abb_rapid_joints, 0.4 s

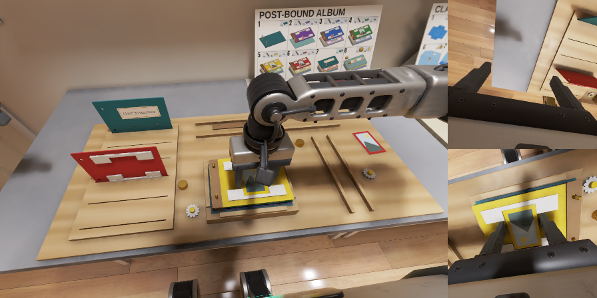R joints 79 38 -92 123 -97 88 -94, 317 -104 79, -9 0 -100, 1 100 0, 64. L joints 106 72 -97 89 -85 99 16, 434 435 215, 0 0 -100, -1 -100 0, 110. Torso joints 396. Base. Head -7 52. Camera 115 -9 462, 61 -8 -79, -12 -99 0
T_ROB_R: MoveAbsJ [79.3,37.8,-92.0,122.9,-96.6,88.0,-94.4], vmax, fine, tool0;
T_ROB_R: g_MoveTo 63.9;
T_ROB_L: MoveAbsJ [106.0,72.1,-96.5,89.0,-85.0,98.9,16.3], vmax, fine, tool0;
T_ROB_L: g_MoveTo 110.0;
Set_torso [396.0];
Set_base [0.0,0.0,0.0];
Set_head [-7.0,51.8];

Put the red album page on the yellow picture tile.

T_ROB_R: MoveAbsJ [81.6,38.0,-89.8,123.8,-93.3,90.0,-93.9], vmax, fine, tool0;
Set_base [0.1,0.0,0.0];
